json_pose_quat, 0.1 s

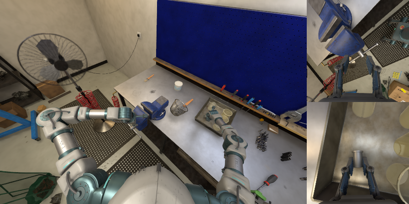R 680 -445 34, 41 -15 -90, -36 -93 -1, 23. L 409 192 288, 35 -5 -94, -92 -19 -33, 48. Base. Head 8 50. Camera 64 10 951, 63 9 -77, 15 -99 0
{"right": {"position": [0.680, -0.445, 0.034], "rotation": [0.036, 0.958, -0.179, 0.222], "gripper": 0.023}, "left": {"position": [0.409, 0.192, 0.288], "rotation": [0.092, -0.756, 0.630, -0.153], "gripper": 0.048}, "base": [0.000, 0.000, 0.000], "head": [0.148, 0.880]}

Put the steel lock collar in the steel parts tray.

{"right": {"position": [0.680, -0.445, 0.025], "rotation": [0.037, 0.957, -0.179, 0.224], "gripper": 0.000}, "left": {"position": [0.408, 0.192, 0.288], "rotation": [0.092, -0.756, 0.630, -0.154]}}
